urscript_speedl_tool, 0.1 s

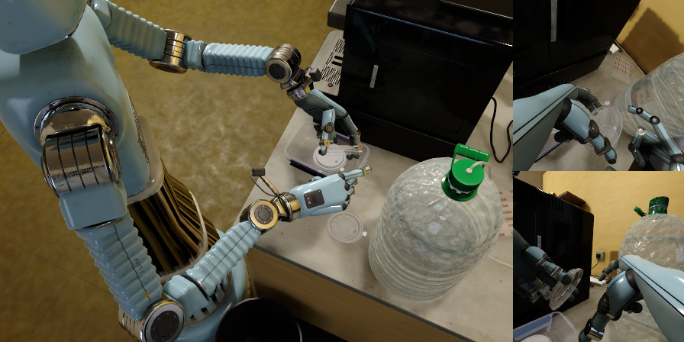R 129 989 550, 22 74 63, 95 -32 5, 71, tips 16 24 126, 17 155 128, 7 69 81, -9 63 73, -21 61 63. L 127 977 617, -3 40 -91, -74 -62 -25, 91, tips 18 -38 130, 25 -147 129, 7 -144 130, -10 -63 72, -21 -61 63. Camera 1183, -6 86 50, 100 7 0

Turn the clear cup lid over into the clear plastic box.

speedl(in_tool([-0.047, -0.010, 0.021, 0.14, -0.60, -0.19]), a=5) # right
rq_move(86) # right
set_thumb([0.000, 0.000, 0.000]) # right
set_index([0.000, 0.000, 0.000]) # right
set_middle([0.000, 0.000, 0.000]) # right
set_ring([0.000, 0.000, 0.000]) # right
set_little([0.000, 0.000, 0.000]) # right
speedl(in_tool([-0.044, -0.040, -0.004, 0.13, -0.52, 0.47]), a=5) # left
rq_move(74) # left
set_thumb([0.000, 0.000, 0.000]) # left
set_index([0.000, 0.000, 0.000]) # left
set_middle([0.000, 0.000, 0.000]) # left
set_ring([0.000, 0.000, 0.000]) # left
set_little([0.000, 0.000, 0.000]) # left
